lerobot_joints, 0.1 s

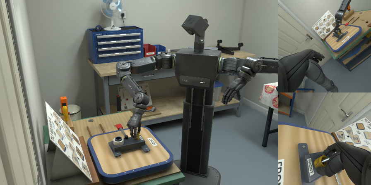R joints 85 50 -107 102 46 -56 76, 566 -219 137, -3 0 -100, 100 -9 -3, 31, tips 14 16 105, 20 60 105, 5 60 105, -9 36 47, -18 35 42. L joints 127 79 -109 123 105 -64 0, 430 251 369, 0 0 -100, -71 70 0, 81, tips 13 10 103, 18 -89 104, 3 -90 105, -11 -90 102, -24 -88 86. Torso joints 764. Base. Camera 1728 308 890, -85 -37 -36, -39 92 -1
{"right_j1.pos": 85.4, "right_j2.pos": 50.0, "right_j3.pos": -107.2, "right_j4.pos": 102.3, "right_j5.pos": 45.6, "right_j6.pos": -56.4, "right_j7.pos": 75.9, "right_grip.pos": 39, "right_thumb_x.pos": 14.4, "right_thumb_y.pos": 15.9, "right_thumb_z.pos": 104.7, "right_index_x.pos": 19.6, "right_index_y.pos": 59.7, "right_index_z.pos": 105.4, "right_middle_x.pos": 5.3, "right_middle_y.pos": 60.2, "right_middle_z.pos": 105.2, "right_ring_x.pos": -8.5, "right_ring_y.pos": 36.3, "right_ring_z.pos": 46.8, "right_little_x.pos": -18.2, "right_little_y.pos": 34.8, "right_little_z.pos": 42.4, "left_j1.pos": 126.9, "left_j2.pos": 79.1, "left_j3.pos": -109.5, "left_j4.pos": 123.2, "left_j5.pos": 105.1, "left_j6.pos": -63.5, "left_j7.pos": -0.4, "left_grip.pos": 100, "left_thumb_x.pos": 12.6, "left_thumb_y.pos": 10.3, "left_thumb_z.pos": 103.3, "left_index_x.pos": 17.7, "left_index_y.pos": -89.1, "left_index_z.pos": 104.2, "left_middle_x.pos": 3.3, "left_middle_y.pos": -89.6, "left_middle_z.pos": 105.2, "left_ring_x.pos": -10.5, "left_ring_y.pos": -90.1, "left_ring_z.pos": 102.1, "left_little_x.pos": -23.6, "left_little_y.pos": -87.9, "left_little_z.pos": 85.7, "t1.pos": 764.3, "forward.pos": 0.0, "left.pos": 0.0, "turn_left.pos": 0.0}

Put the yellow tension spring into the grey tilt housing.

{"right_j1.pos": 85.4, "right_j2.pos": 50.0, "right_j3.pos": -107.2, "right_j4.pos": 102.3, "right_j5.pos": 45.6, "right_j6.pos": -56.4, "right_j7.pos": 75.9, "right_grip.pos": 53, "right_thumb_x.pos": 13.4, "right_thumb_y.pos": 11.9, "right_thumb_z.pos": 104.7, "right_index_x.pos": 19.6, "right_index_y.pos": 66.9, "right_index_z.pos": 105.4, "right_middle_x.pos": 5.3, "right_middle_y.pos": 66.2, "right_middle_z.pos": 105.1, "right_ring_x.pos": -8.5, "right_ring_y.pos": 35.3, "right_ring_z.pos": 49.8, "right_little_x.pos": -18.2, "right_little_y.pos": 33.8, "right_little_z.pos": 46.4, "left_j1.pos": 126.9, "left_j2.pos": 79.1, "left_j3.pos": -109.5, "left_j4.pos": 123.2, "left_j5.pos": 105.1, "left_j6.pos": -63.5, "left_j7.pos": -0.3, "left_grip.pos": 100, "left_thumb_x.pos": 12.6, "left_thumb_y.pos": 10.3, "left_thumb_z.pos": 103.3, "left_index_x.pos": 17.7, "left_index_y.pos": -89.1, "left_index_z.pos": 104.2, "left_middle_x.pos": 3.3, "left_middle_y.pos": -89.6, "left_middle_z.pos": 105.2, "left_ring_x.pos": -10.5, "left_ring_y.pos": -90.1, "left_ring_z.pos": 102.1, "left_little_x.pos": -23.6, "left_little_y.pos": -87.9, "left_little_z.pos": 85.7, "t1.pos": 764.3, "forward.pos": 0.0, "left.pos": 0.0, "turn_left.pos": 0.0}
